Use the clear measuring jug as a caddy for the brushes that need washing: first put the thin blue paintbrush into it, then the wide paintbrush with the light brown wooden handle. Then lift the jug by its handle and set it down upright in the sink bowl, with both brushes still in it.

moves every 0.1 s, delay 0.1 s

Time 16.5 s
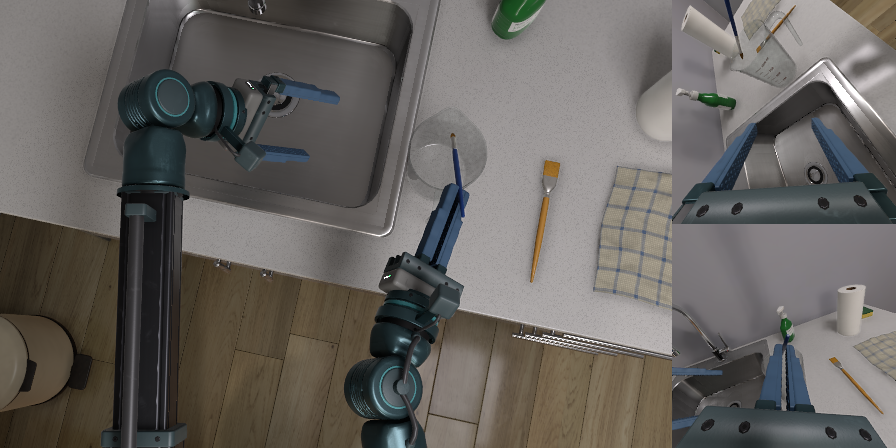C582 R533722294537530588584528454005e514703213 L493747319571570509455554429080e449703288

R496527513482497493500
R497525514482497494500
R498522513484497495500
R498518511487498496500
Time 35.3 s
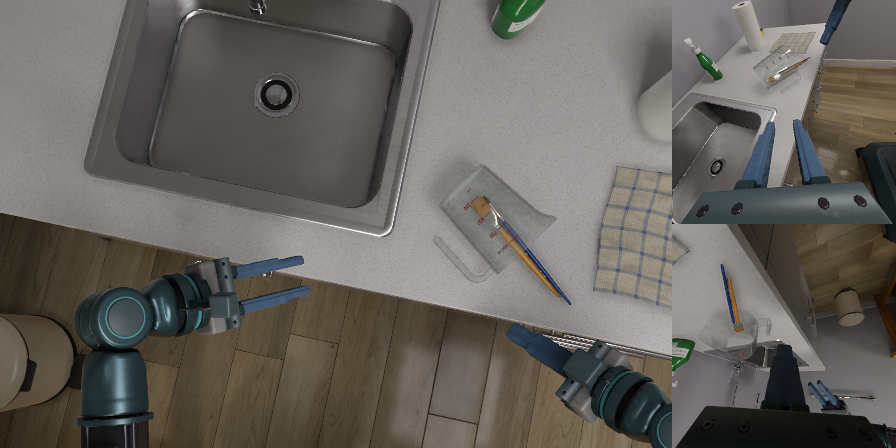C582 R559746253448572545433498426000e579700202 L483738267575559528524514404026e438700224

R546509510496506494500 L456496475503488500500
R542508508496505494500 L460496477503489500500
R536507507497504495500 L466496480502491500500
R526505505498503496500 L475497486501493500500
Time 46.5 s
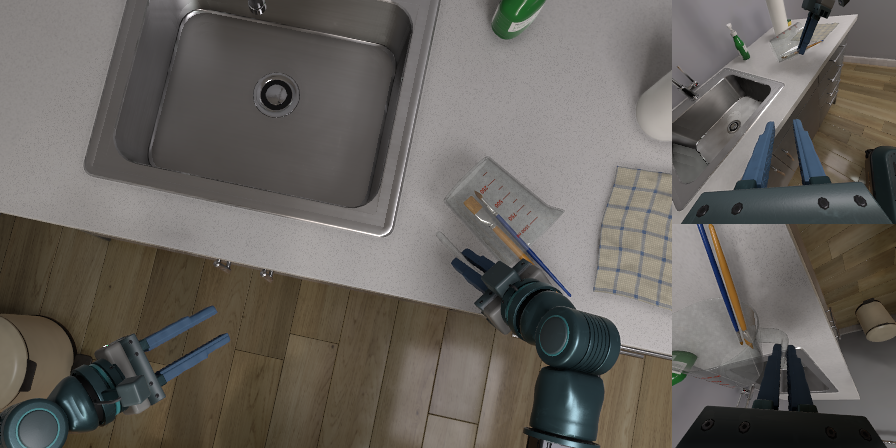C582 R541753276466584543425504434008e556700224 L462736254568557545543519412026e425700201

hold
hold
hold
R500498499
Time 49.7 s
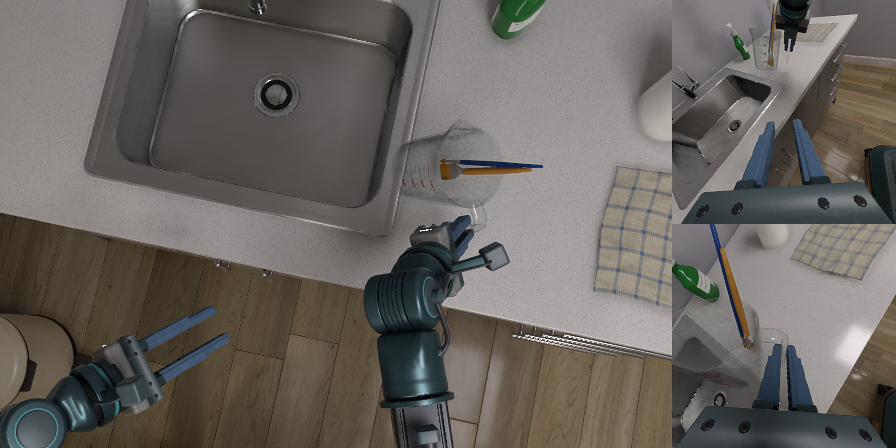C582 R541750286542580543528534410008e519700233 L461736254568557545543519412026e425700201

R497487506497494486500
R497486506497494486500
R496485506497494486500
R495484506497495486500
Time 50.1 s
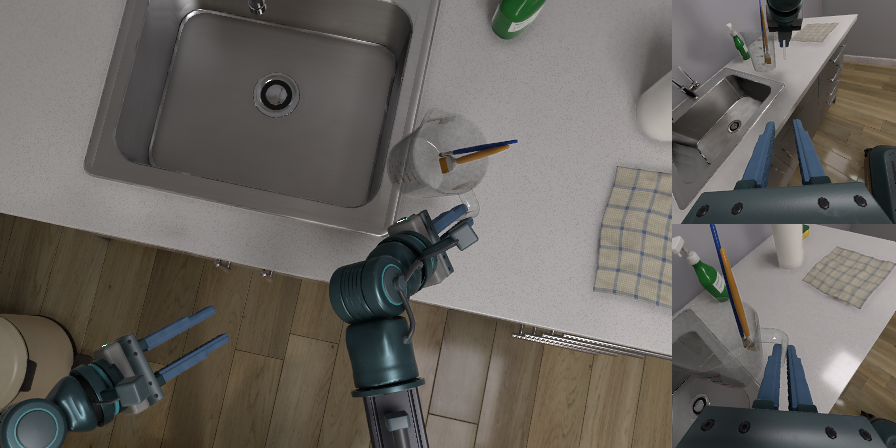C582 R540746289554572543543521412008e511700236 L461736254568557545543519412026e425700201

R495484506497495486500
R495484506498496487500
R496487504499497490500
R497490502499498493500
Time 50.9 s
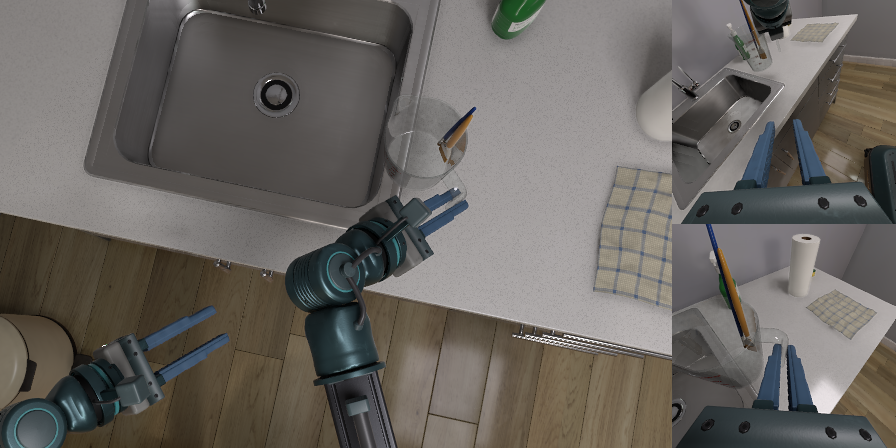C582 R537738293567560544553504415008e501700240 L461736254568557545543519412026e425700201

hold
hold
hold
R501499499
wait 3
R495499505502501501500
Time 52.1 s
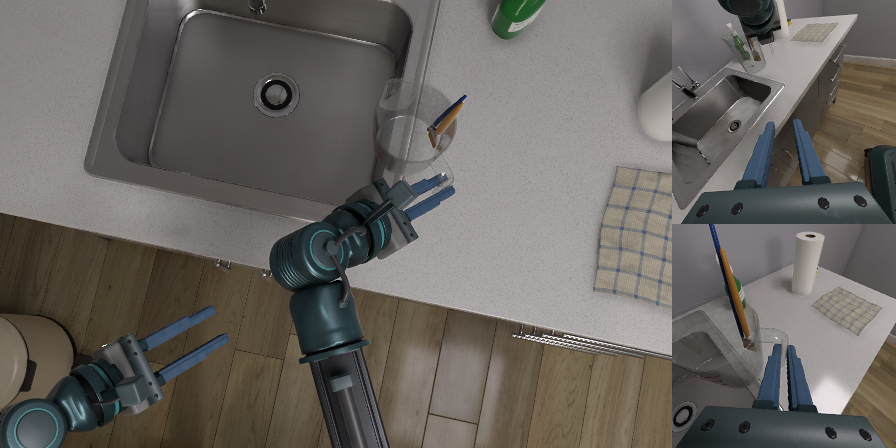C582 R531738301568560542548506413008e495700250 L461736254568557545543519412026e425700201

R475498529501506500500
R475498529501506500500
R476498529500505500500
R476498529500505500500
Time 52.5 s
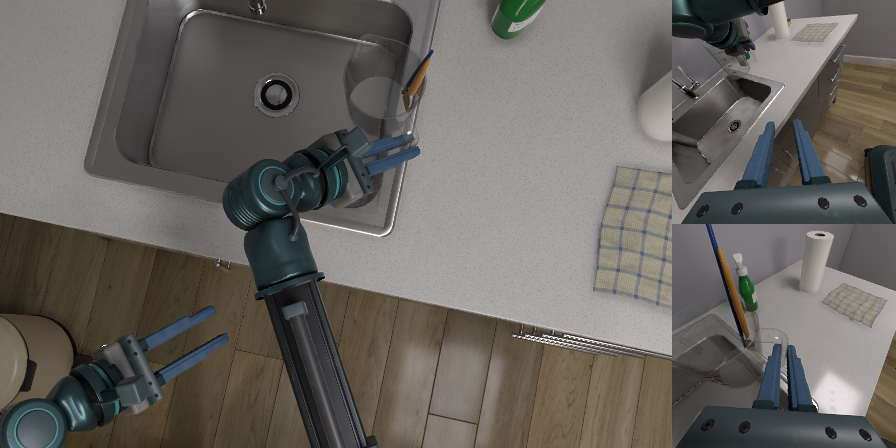C582 R520738314572560535540506409008e483700267 L461736254568557545543519412026e425700201

R476498528501506500500
R476498528501506500500
R477498528501505500500
R479498525501505500500
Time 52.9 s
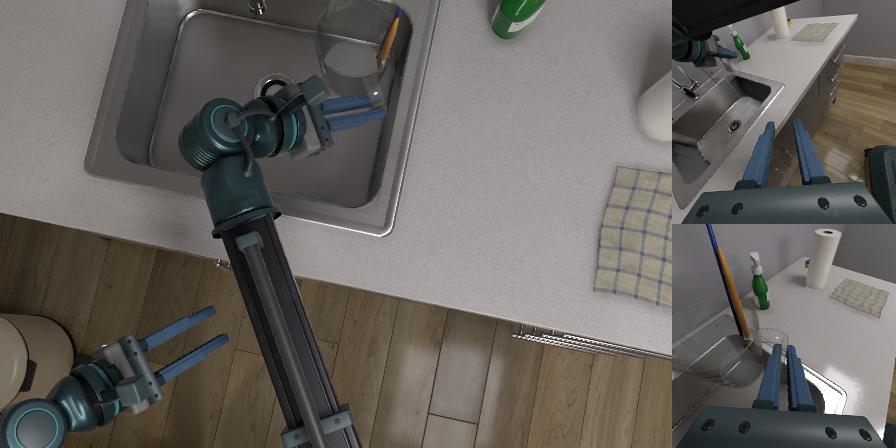C582 R510738326574560529532506406008e472700283 L461736254568557545543519412026e425700201

R482498522501504500500
R487498515500503500500
R493498508
R497497503501501500500
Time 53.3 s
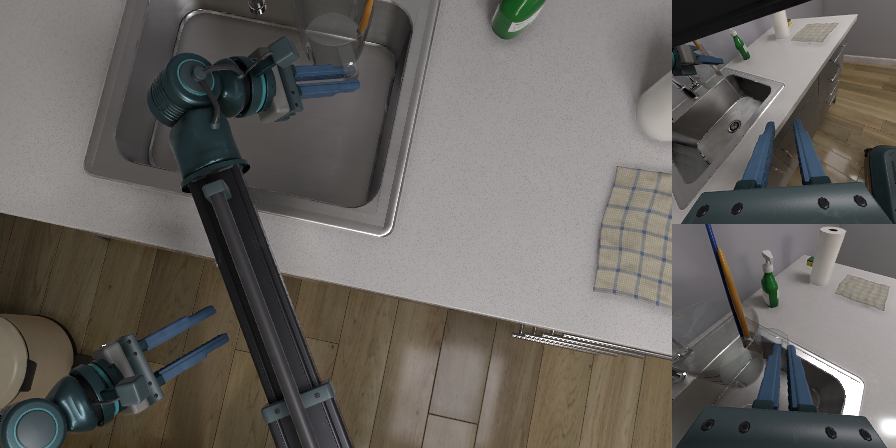C582 R504739333576560525528506404008e465700293 L461736254568557545543519412026e425700201

hold
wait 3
R500498499
R500501499e500503501 L501501500e500503501
R500506499e500508501 L501506500e500508501
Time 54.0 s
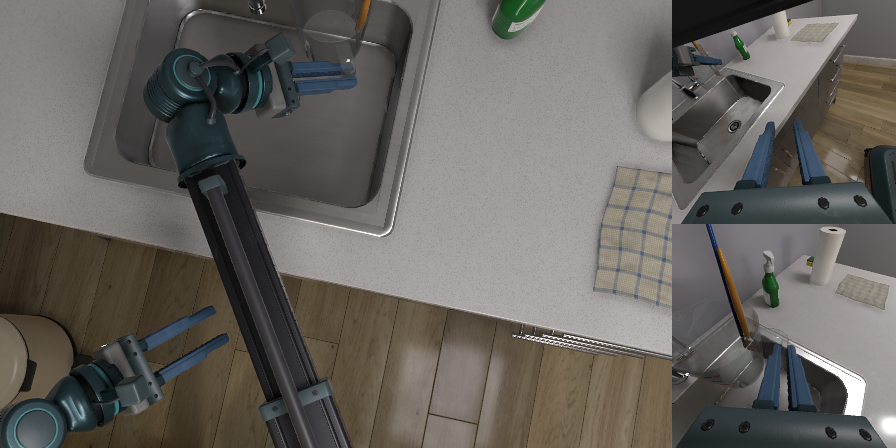C582 R504738334576560525527506404008e465701293 L461736254568557545543519412026e425701201

R501512500e500515501 L500513499e500515501
R501517500e500519501 L500518499e500519500
R500522499e501522501 L500523499e501522501
R500526499e502523501 L500527499e502523502
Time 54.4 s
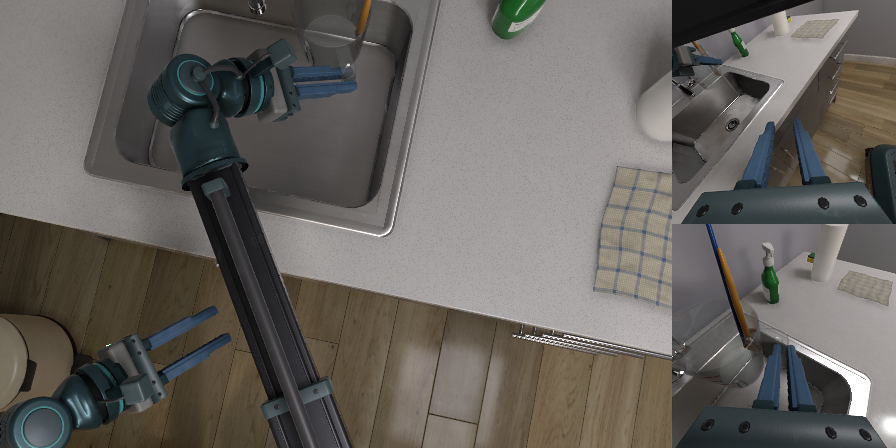C582 R504745334576560525527506404008e465708293 L461743255568557545543519412026e425708201

R500526499e502523501 L500526499e501523502
R501525499e501522501 L501525499e501522501
R500523499e500522501 L501523499e501522501
R500523499e500522501 L501524499e501522501
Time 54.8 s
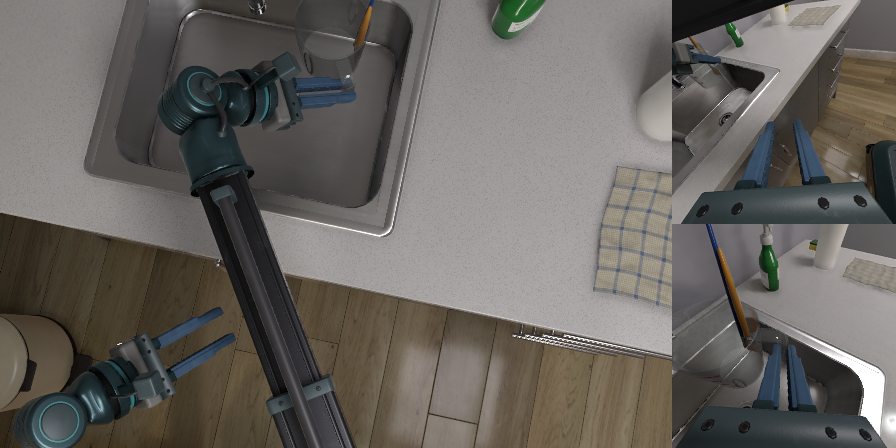C582 R504756334575562525527506404008e466718293 L461754254567559545543518412026e426718201

R500523499e500522501 L500524499e500522501
R500523499e500522501 L500523499e500522501
R500523499e500522501 L500524499e500522501
R500523499e500522501 L500523499e500522501
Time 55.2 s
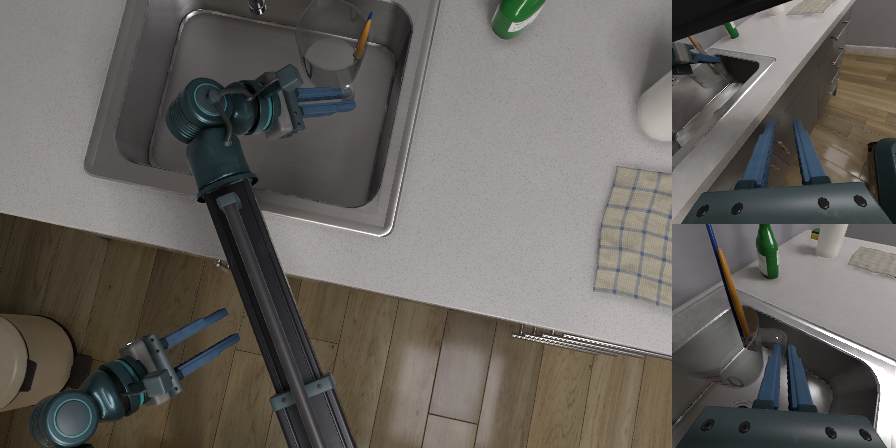C582 R504766334575562525527506404008e465728293 L461764254568559545543518412026e426728201

R500523500e500522501 L501523499e500522501
R500522500e500522501 L500523499e500522501
R501522499e500522501 L500523500e500522501
R501523499e500522500 L500523500e500522501
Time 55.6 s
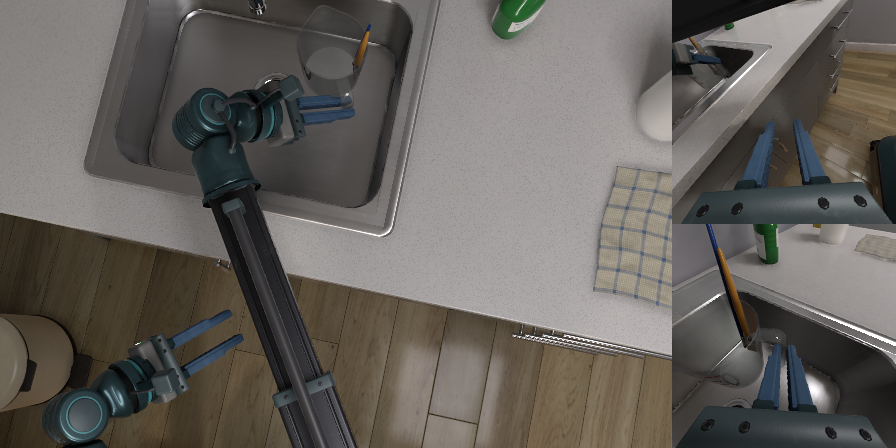C582 R504776334575561525527506404008e465738293 L461774254568558545543518412026e425738201

R500522499e500522501 L501523499e500522501
R500519499e498522501 L501520499e499522499
R500513499e498519500 L500514499e499519499
R500506499e499511501 L500507499e499511500
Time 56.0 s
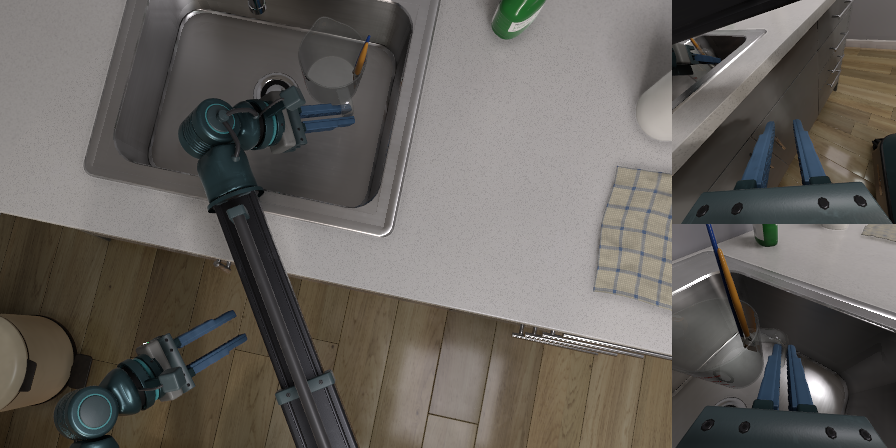C582 R504784334575561525527506404008e465746293 L462782254568558545543518412026e425746201

R500500499
hold
hold
hold
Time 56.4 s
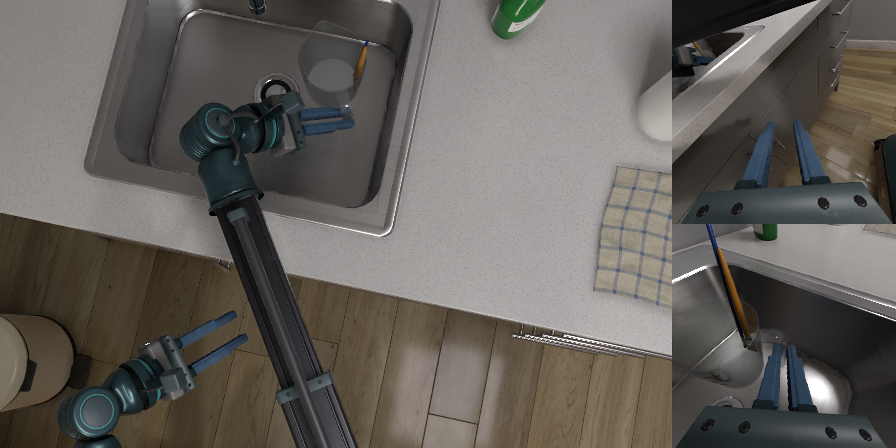C582 R504787334576560525527506404008e465748293 L462784254568557545543519412026e425748201

hold
R500498500 L500499499
R500500500 L500501499
R500501499 L500502500
R500502499 L500502500
R500501499 L500502499
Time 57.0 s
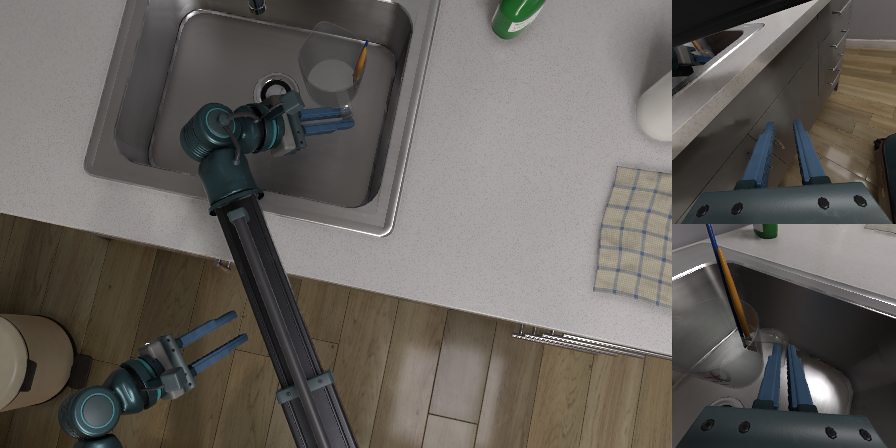C582 R504787334576560525527506404008e465749293 L461785255568557545543518412026e425749201

R500502500 L500503499
R501501500 L501502499
R501501499 L501501499
L500500499
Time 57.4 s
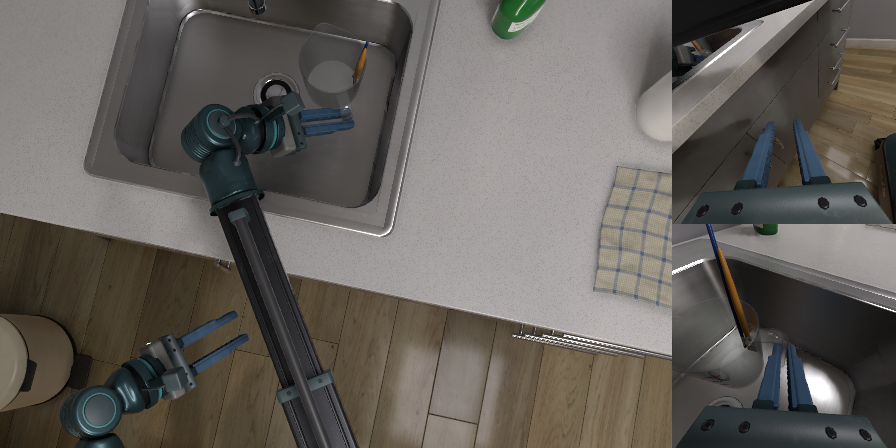C582 R504789334576560525527506404008e465751293 L462787254568557545543519412026e425751201

hold
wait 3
R500499500
R500499500500500501500
R501500500
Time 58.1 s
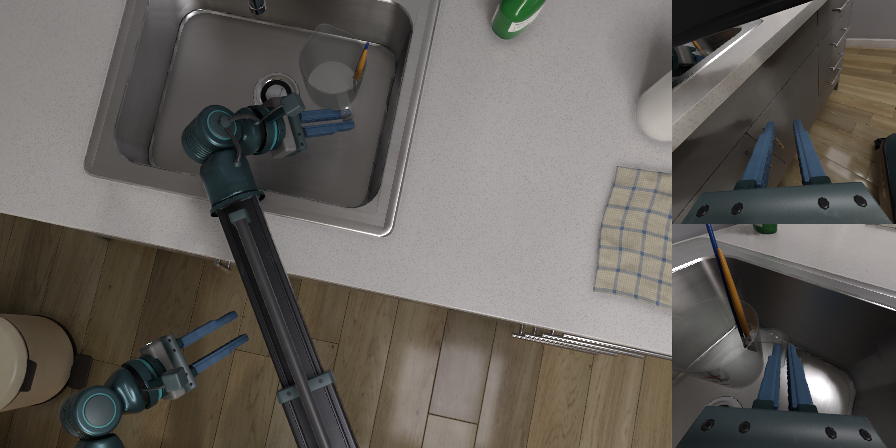C582 R504790334575560525527506404008e465751293 L461787254568557545543519412026e425751201

R501500499500500501500
R500498499500500500500
hold
hold
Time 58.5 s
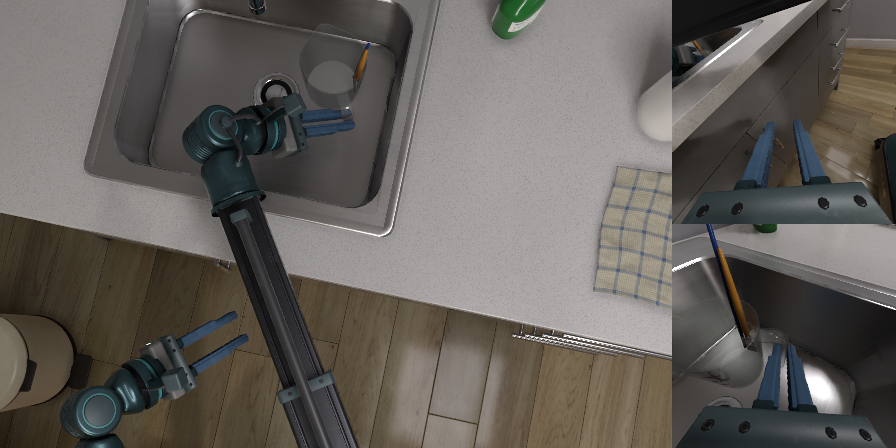C582 R504790334575561526527507404008e465751293 L461787254568557545543519412026e425751201

hold
hold
hold
R500499499500500501516
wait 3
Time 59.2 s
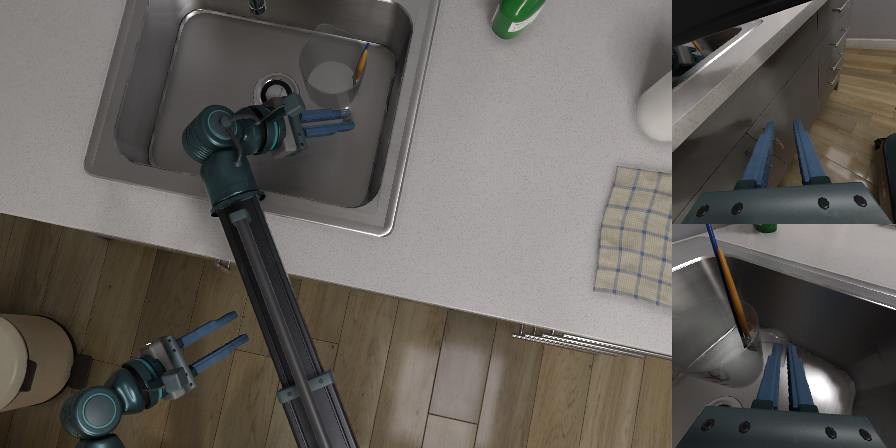C582 R504790334575561525527506404023e465751293 L461787254568557545543519412026e425751201

hold
hold
R499499499
R495499498
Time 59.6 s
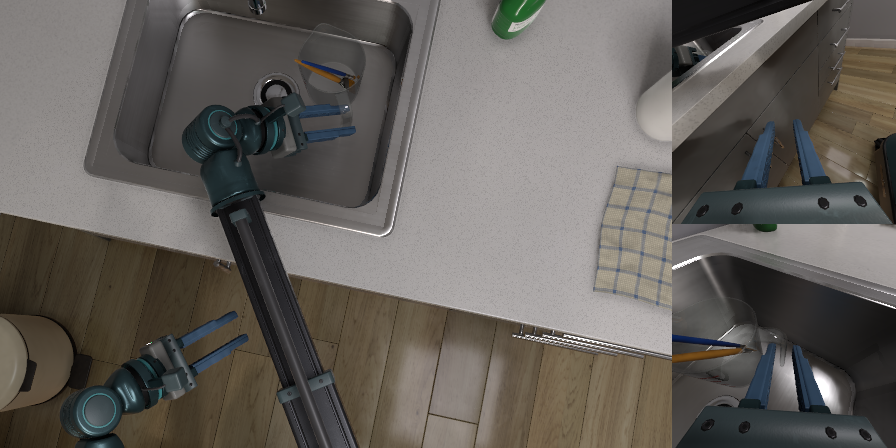C582 R504790334575561525527506404024e465751293 L461787254568557545543519412026e425751201

R490498496
R484498494
R482498493
R485498494
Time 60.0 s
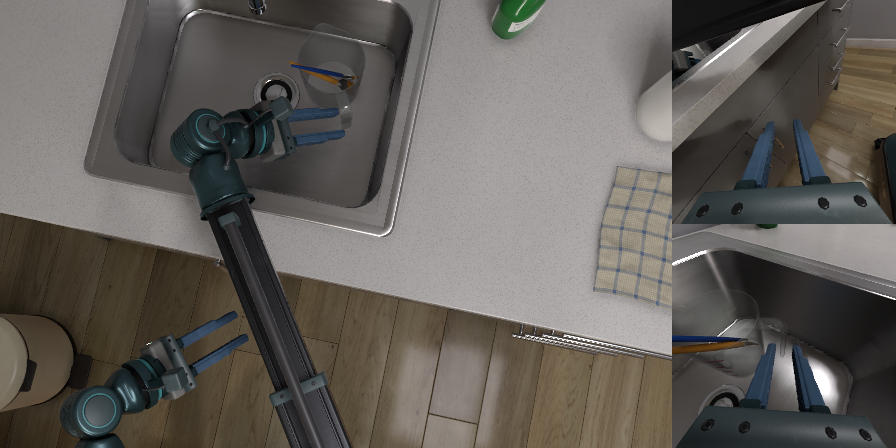C582 R498790332575561525527506404024e462751292 L461787254568557545543519412026e425751201

R490498496
hold
hold
hold
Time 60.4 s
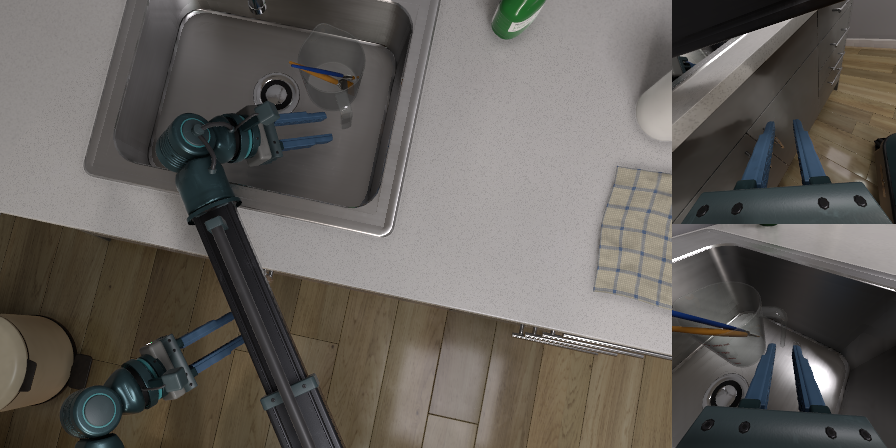C582 R495790331575561525527506404024e457751291 L461787254568557545543519412026e425751201

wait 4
R500497499 L500497499
R500493499e500495501 L500493499e500495500
R500487499e500488501 L500487499e500488501
R501479499e500482501 L501480499e500482501
R500474500e499479501 L501475500e500479500
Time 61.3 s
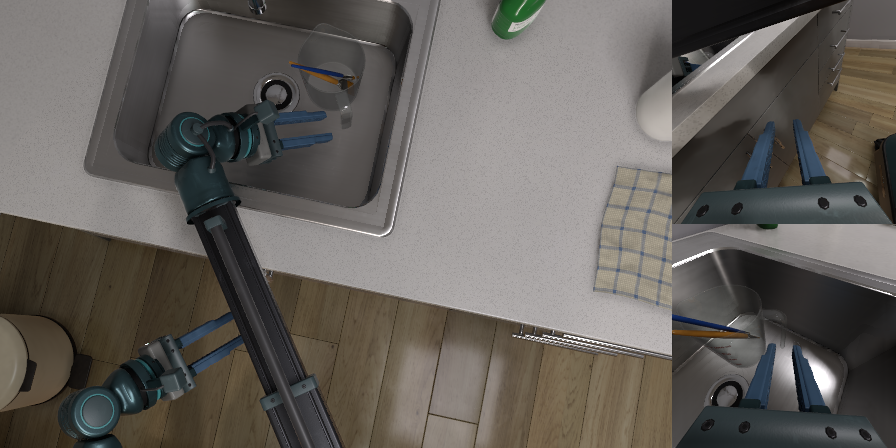C582 R495787331575561525527506404024e457747291 L461784254568557545543519412026e425747201

R500469500e497477500 L501470500e498477500
R500470499e498477500 L500470499e498477499
R501471499e499478500 L500472499e499478499
R501472499e499478500 L501472499e499478500
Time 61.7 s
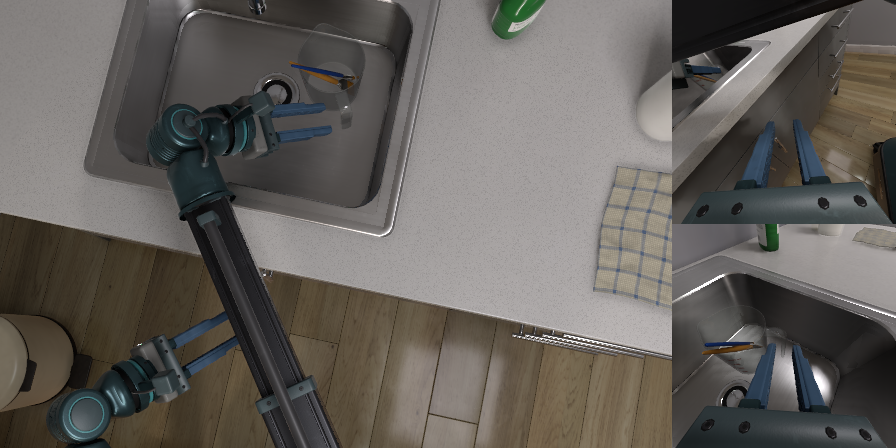C582 R495776331576560526527506404024e457737291 L461773254569556546543519412026e425737201

R501473500e500478501 L501473500e500478501
R500473499e500478501 L500473499e500478500
R500473499e499478501 L500473499e500478500
R500472499e499478500 L500473499e500478500
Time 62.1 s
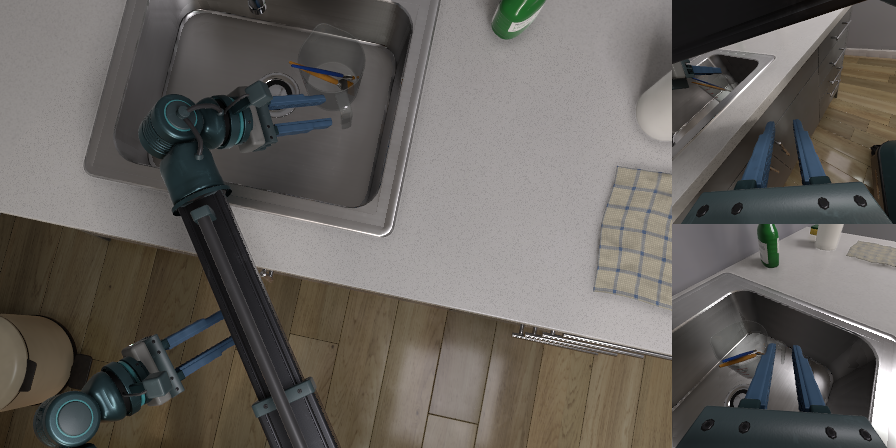C582 R495767331576560526527506404024e457729291 L461764254569556546543519412026e425729201

R501473500e500478501 L501473500e500478501
R501473500e500478501 L501473500e500478501
R501475499e501478501 L501476499e501478501
R500481499e502479501 L500482499e502479501
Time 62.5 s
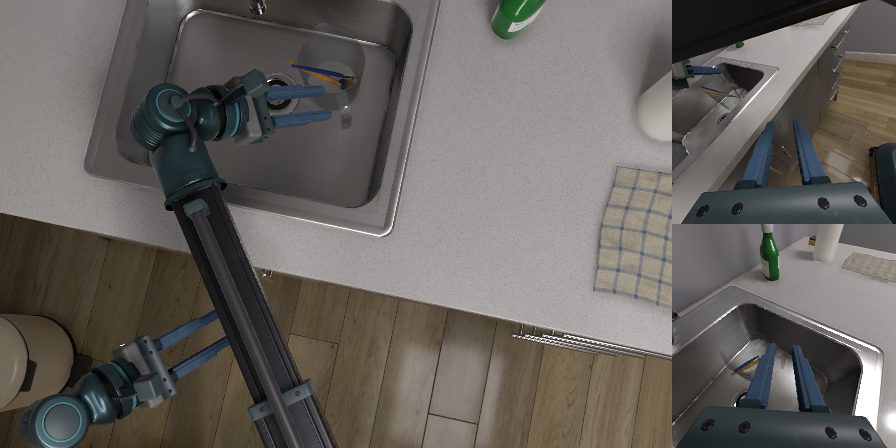C582 R495756331576560526527506404024e457717291 L461753254569556546543519412026e425717201

R500488499e501488501 L500489499e501488501
hold
hold
hold
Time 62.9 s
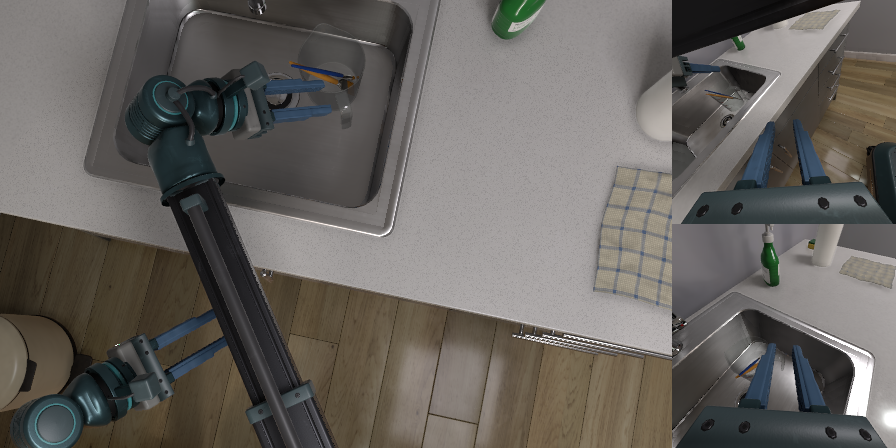C582 R495752331575561525527506404024e457714291 L461750254568557545543518412026e425714201

hold
hold
hold
hold
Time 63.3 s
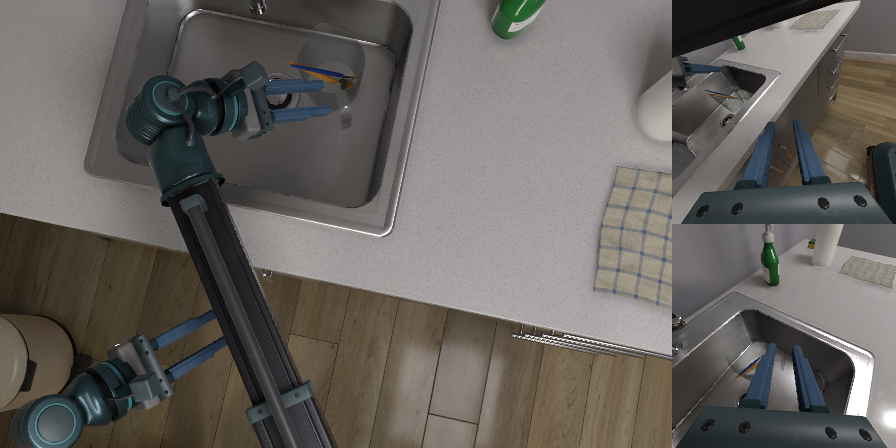C582 R495752331575561525527506404024e457714291 L461750254568557545543519412026e425714201

hold
hold
hold
hold
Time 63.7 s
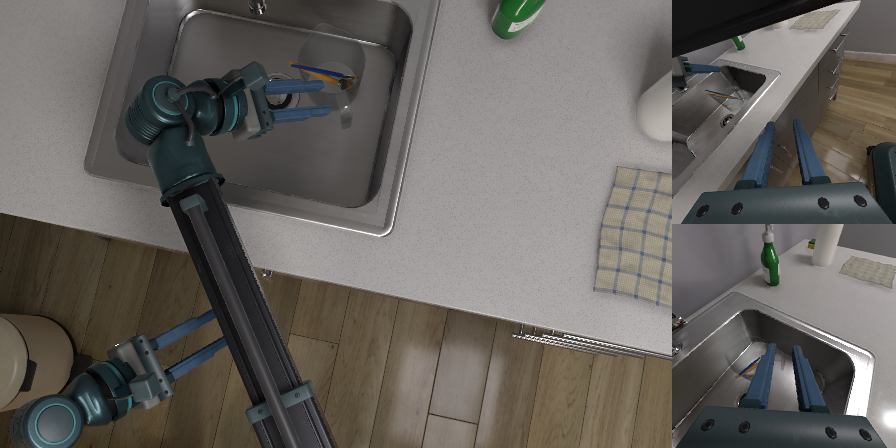C582 R495752331575561525527506404024e457714291 L461750254568557545543519412026e425714201

done
